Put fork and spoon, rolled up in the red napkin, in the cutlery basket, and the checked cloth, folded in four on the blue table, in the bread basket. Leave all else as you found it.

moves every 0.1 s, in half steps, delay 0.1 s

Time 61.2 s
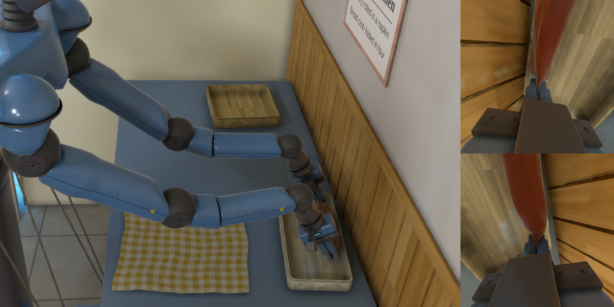C535 R590789541554584501584446502007e483732518 L589789600554584502416554498008e478734602

R478528500501500482500 L478528500499500483500
R474522500501500487500 L474524500502500488500
R472520501 L474518500501500493500
R476514499498500496500 L476514499500500496500
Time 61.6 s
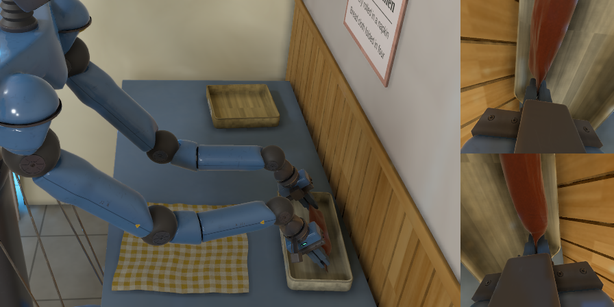C535 R585795541563577502577437502007e473744516 L584795600564577502423564498008e467746602

R482508499 L480510499
R488506498499500498521 L487506499500500500520
R494502500 L496502500
R498500501
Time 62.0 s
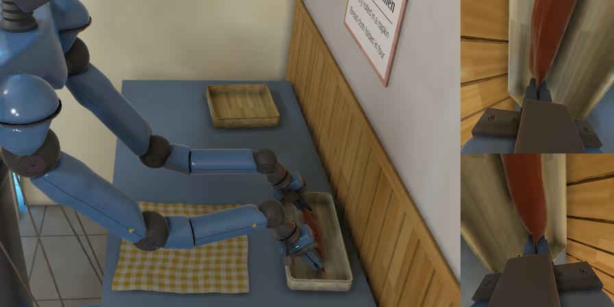C535 R581797541565576501576435502007e468748515 L580797600565576502424565498008e462751602

hold
hold
hold
hold
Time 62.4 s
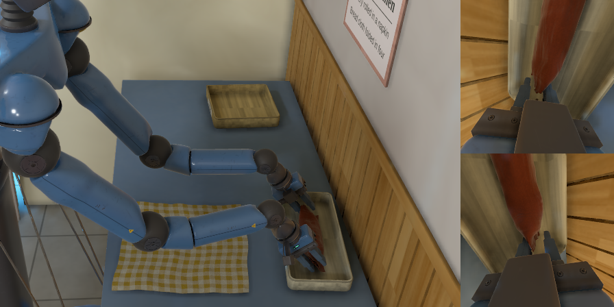C535 R581797541565576501576435502028e468749515 L580797600565576502424565498029e462751602

hold
R500498500501500502511 L498498501500500500510
R497494499501500502516 L497494499501500502516
R496488500500500504500 L496488500500500504500
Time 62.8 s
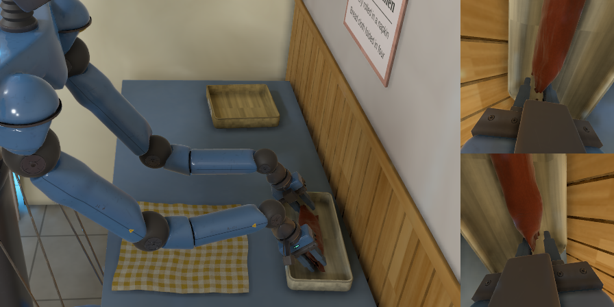C535 R581797541564577501577436502028e468749515 L580797600564577502424564498028e462751602

R494482500501500508500 L496478500499500507500
R491468499501500513500 L491468499499500513500
R487458499499500518500 L487458499499500518500
R485450500500500522500 L485450500499500520500
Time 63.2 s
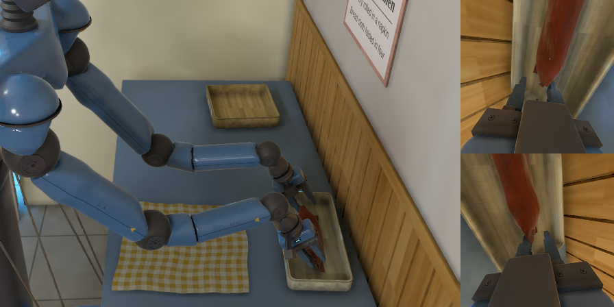C535 R580791541558581501581442502030e469748515 L579791600558581501419558498045e464749602

R485450500500500522500 L483450501500500522500
R487460499499500518500 L487460499501500517500
R491474499498500512500 L491474499498500512500
R496488500 L496488500499500507500
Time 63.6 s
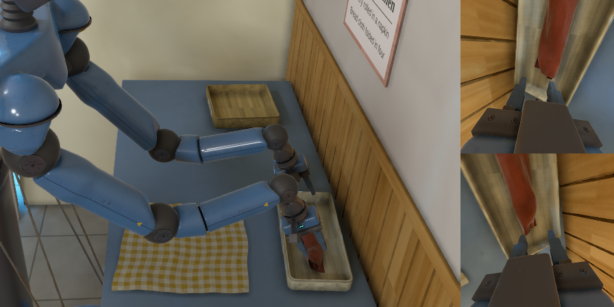C535 R577782541546589501589454502044e474743516 L575782600547588501412547498045e469745602

R500494500501500502500
hold
hold
L500498500
R498492501e498494501 L500492500e500494500
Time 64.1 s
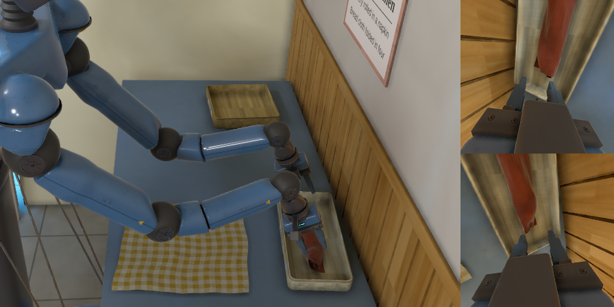C535 R577781541545589501589455502044e475742516 L575781600545589501411545498045e470744602

R498480501e498480501 L500480500e498482501
R500466500e500466500 L498464501e498468501
R500454500e500460500 L497454499e500460500
R498448501e501458502 L497448499e502458499
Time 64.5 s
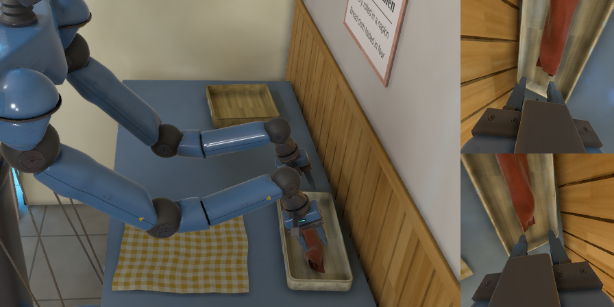C535 R577777541545589501589455502044e475738516 L575777600545589501411545498045e470740602

R498454501e500458500 L500452500e500458500
R500458500e500458500 L500458500e500458500
R500460500e500458500 L500460500e500460500
R500460500e500460500 L500460500e500460500
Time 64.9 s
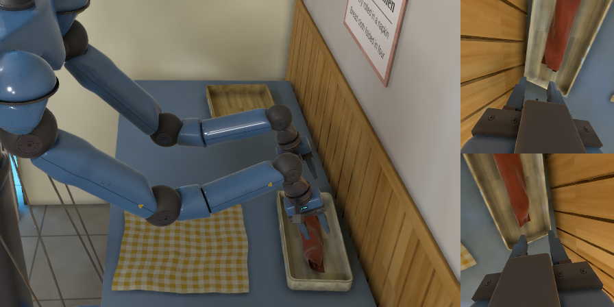C535 R576766541545589501589455502044e475728516 L575766600545589501411545498045e470730602

R499460498e500462500 L500462500e500462500
R499462498e500462500 L500462500e500462500
R500460500e500462500 L498460501e500462500
R498462501e498462501 L498462501e498462501
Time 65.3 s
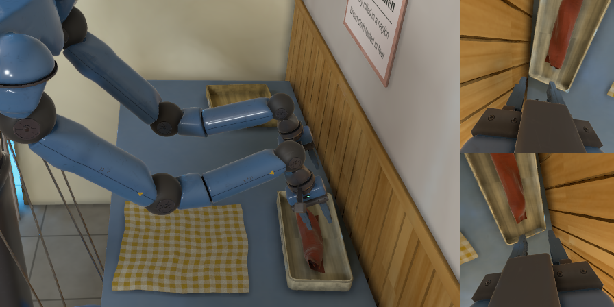C535 R577757541545589501589455502044e475720516 L575758600545589501411545498045e470721602

R498462501e498460501 L500464500e497462499
R500468500e498460501 L500468500e497462499
R500480500e498470501 L499478498e497472499
hold
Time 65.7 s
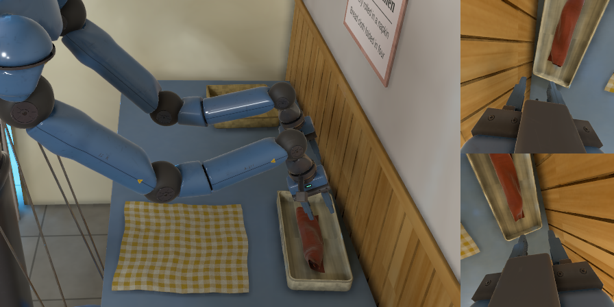C535 R576749541545589501589455502044e475711516 L575750600545589501411545498045e470713602

L500500500
hold
hold
hold
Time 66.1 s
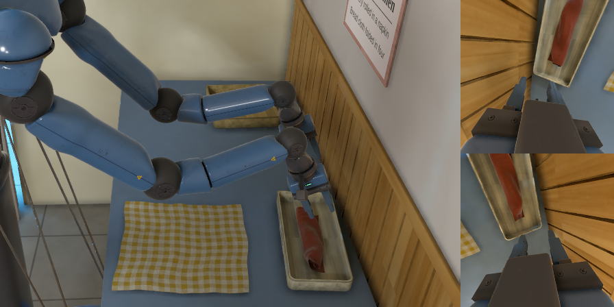C535 R576749541545589501589455502044e475709516 L575749600545589501411545498045e470711602

R493502503498494501500 L482502494498496501500
R484508504495488504500 L463508489495488504500
R475518508490480506500 L438516480492478508500
R468522511489472509500 L416524474489472509500
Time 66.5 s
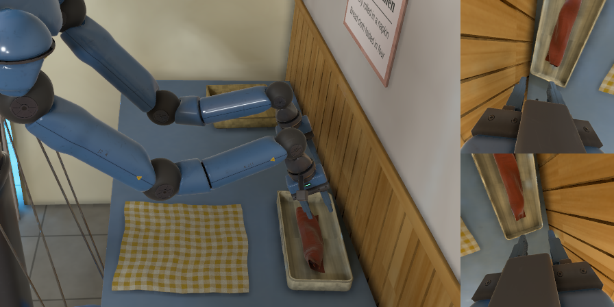C535 R575750542543590502590457507044e474710516 L571750599544590501410544493045e468714601

R462528513486466512500 L401530470485468511500
R460530514485464511503 L394530468486464512503
R459532515486462512500 L391532467486460514500
R459530515486460512504 L391532467485460515504
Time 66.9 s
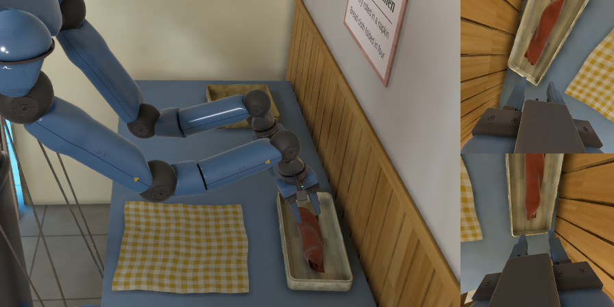C535 R567756545536593502588466533044e472712517 L551756593536593502412535468045e453725599

R459530515486458514500 L391532467485458515500
R459532515486456514500 L393532466486454514500
R459530515488458514500 L393532466488456514500
R459530515490462513500 L391534467489460515500
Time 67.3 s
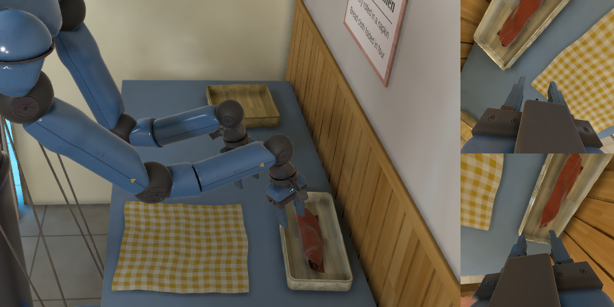C535 R558763548525597501575480563048e469714518 L527763585526597502425521438049e437732598

R460530514492464512500 L390534465491464515500
R460530514494468511500 L390532465494468511500
R459530515496468510500 L391532467494468511500
R459532515496466510500 L393532466494466511500
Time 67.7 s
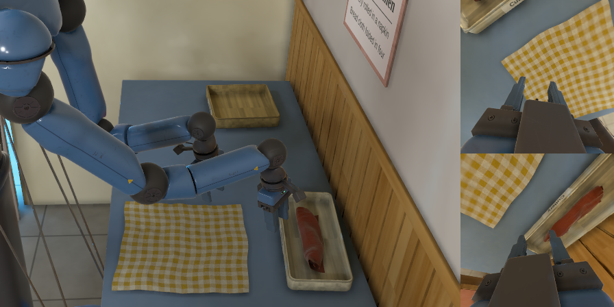C535 R549770551516599500556491582048e467716519 L503770578517599501444511418049e420737599

R459532515496464512500 L393532466496464512500
R459530515496462512500 L393532466497462514500
R463528515498464512500 L398530469496464512500
R466526512498468510500 L408528471496466512500
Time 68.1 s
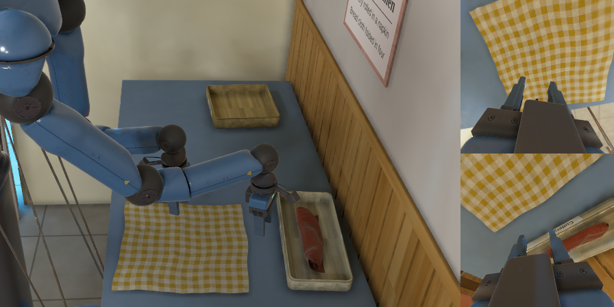C535 R540777554507600501532497595048e464718520 L479777571508600502468504405049e405738604

R473520509497476508500 L431520479496474510500
R483512507498484505500 L455514486496484506500
R493506503502492504500 L480508493499492503500
R498502501501498502500 L495502498
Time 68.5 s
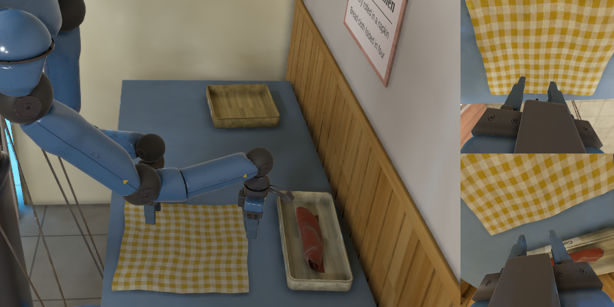C535 R534782557501600499513500599048e463718521 L464782566501600500487500401049e397738609

hold
R500498500
B499499501
B495494508
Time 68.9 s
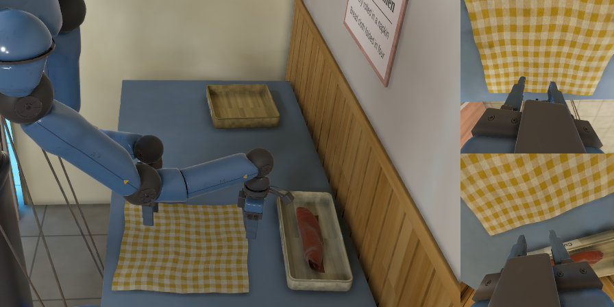C535 R534782557500600500512500599048e463718521 L463782566501600500488500401049e397738609

B489485521
B483476533
B479471539
B480473536
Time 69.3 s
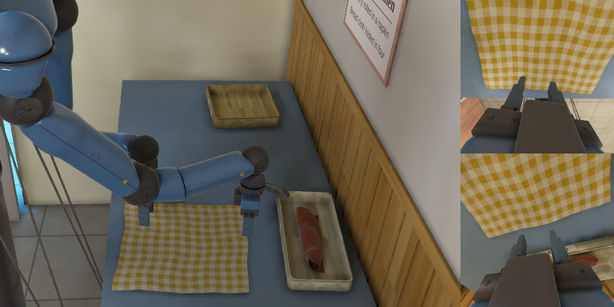C535 R530783560500600499507501600048e460718520 L459783565500600500494500400049e390738603

B485480527
B493490513
hold
hold
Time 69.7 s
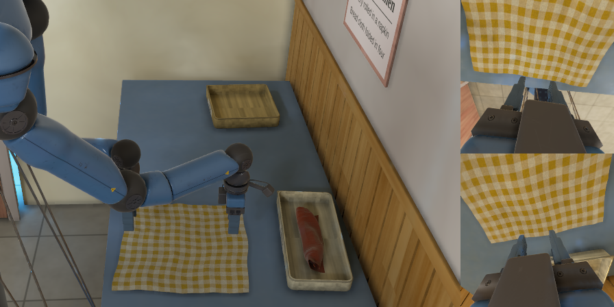C535 R521781560501600500498500600048e456718516 L449782558501600501502501400049e379738593

hold
hold
hold
hold
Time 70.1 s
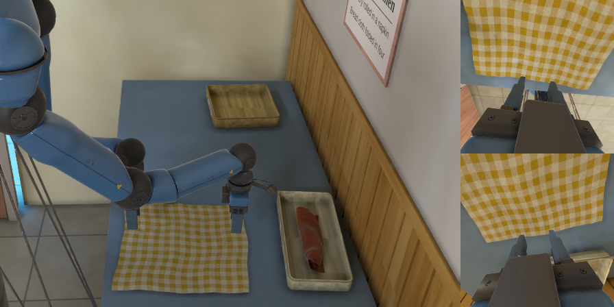C535 R523782562500600499498501600048e457718517 L451783561500600500502500400049e380738594

hold
hold
hold
R503518507 L500518506
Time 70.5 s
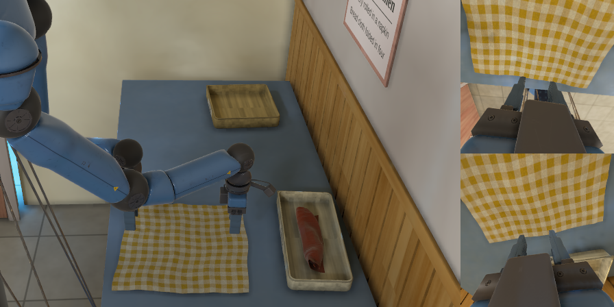C535 R522782561500600500499500600048e456718516 L451782560501600501502501400049e379738594

R504538509 L499536509
R506556515 L499556513
R508568520500498500500 L501568517
R508566518502498499500 L502566514498500501500
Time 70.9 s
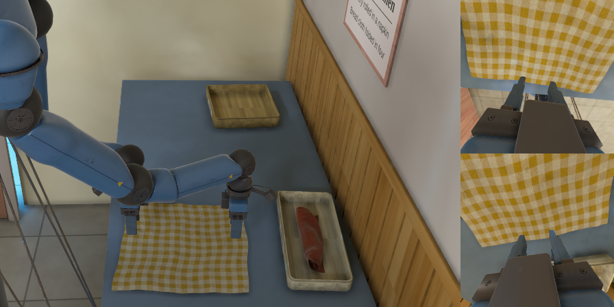C535 R523790563500600500498500600048e459715519 L451790562500600501502501400049e378738594

R505554511 L502554510
R502538504503500497500 L502536504
R500522500502500495500 L500522500
hold
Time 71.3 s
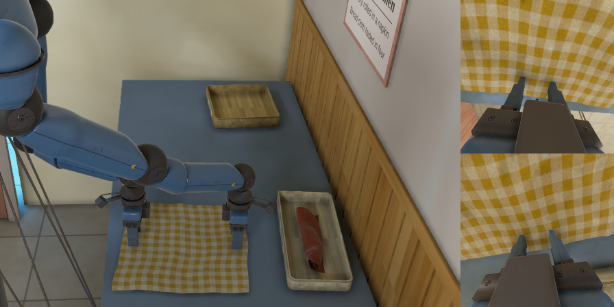C535 R525802566501600501498499600048e466706524 L451802564500600500502500400049e377737594

R497502499502500499500 L499502498
hold
hold
hold
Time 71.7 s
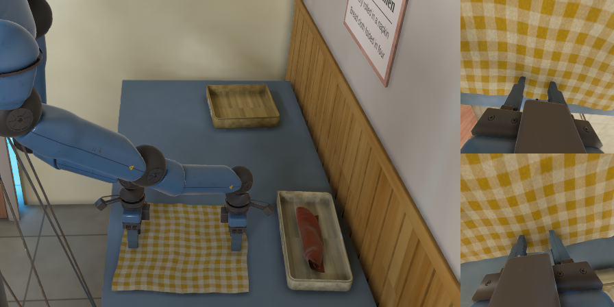C535 R524803566502600502497498600048e466707524 L451803564500600500502500400049e377737594

R500506500
L500504500
L500506500
R500506500500500500490 L500508500500498500490
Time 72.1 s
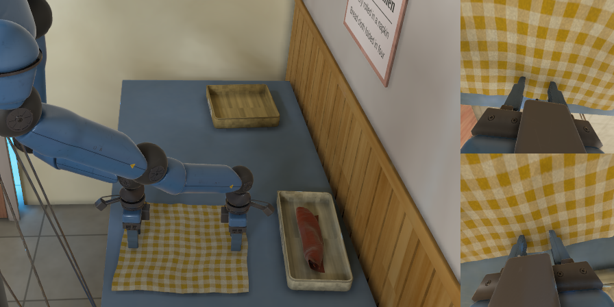C535 R524803566502600501498499600048e467705525 L451803564500600500502500400049e377737594

hold
R497506499502500499481 L503508501500500500490
R496506500 L504506500
R494508500501500502490 L506506500500500500490
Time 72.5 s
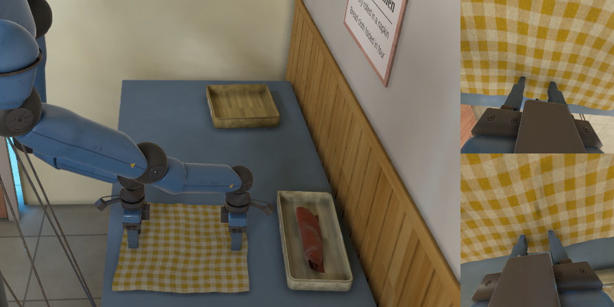C535 R524803566503600501498499600037e466706524 L451803564500600500502500400047e377737594

R494508500501500502490 L506506500500500500490
R494508500500500500490 L507506501500500500490
R494508500500500500490 L505506502500500500490
R494510500501500502491 L505506502500500500490
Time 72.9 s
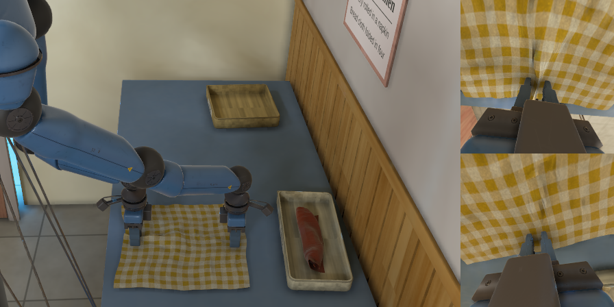C535 R524803566503600501498499600018e465708524 L452803564500600500502500400027e379738593

R494510500503500501495 L505506502500500500491
R491510499 L505508502500500500492
L503508501500500500495
hold
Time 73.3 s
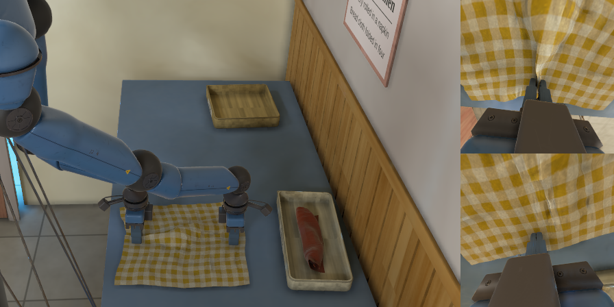C535 R523803566503600502498498600000e463710523 L453803564500600500502500400009e379738593

hold
R497502499 L501506502
R496492500499500503527
R498478505498498501500 L503504501
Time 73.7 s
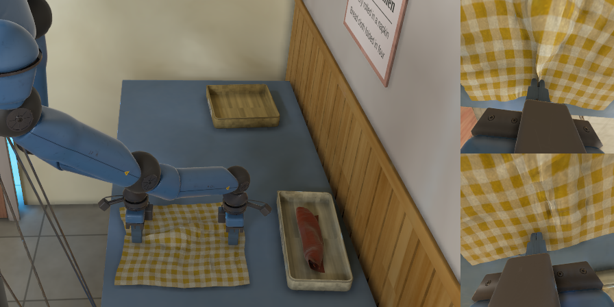C535 R522803566503600502498498600000e462711522 L453803564500600500502500400003e379738593

R501468513500496500540 L500502500
R500470522499494503540
R500474526497492503540 L500502500
R501480523499494503540
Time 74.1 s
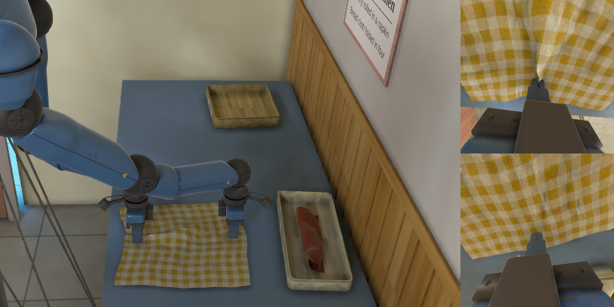C535 R522798569501600501495499600000e461711523 L453803564500600500502500400003e379738593

R502488514499496503540
R500494506498498501539
hold
hold
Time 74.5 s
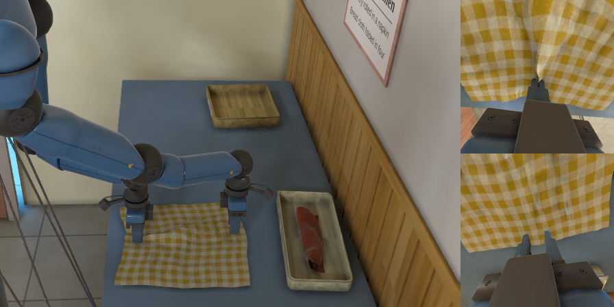C535 R522794572500600500491500600038e464707526 L453803564500600500502500400003e379738593

hold
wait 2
R500498500 L500500500
Re496516495 Le498510501
Re492532492 Le496520502
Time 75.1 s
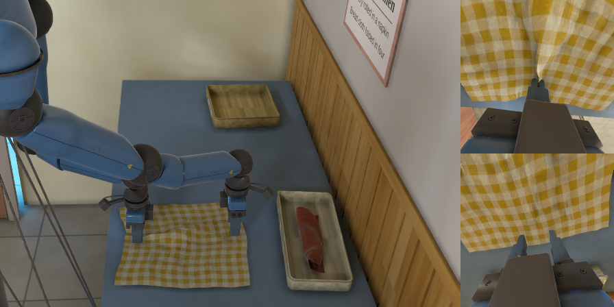C535 R522794572500600500491500600048e463707526 L453803564500600500502500400003e379738593

Re490544491 Le496528502
Re490546491 Le498532501
Re492546492 Le498534501
Re493542494 Le500534500
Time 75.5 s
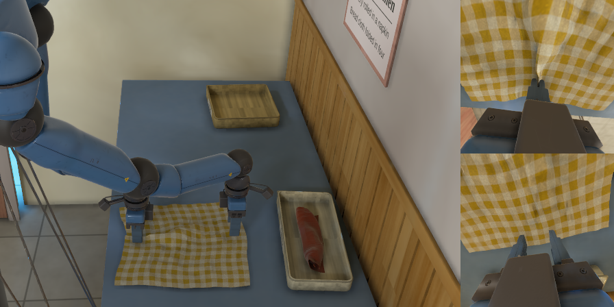C535 R522794572500600500491500600048e461716524 L453803564500600500502500400003e379743593

R500500500e496536495 Le500530500
R500502500e499524498 L500502500e500522500
Re500512500 Le500512500
hold
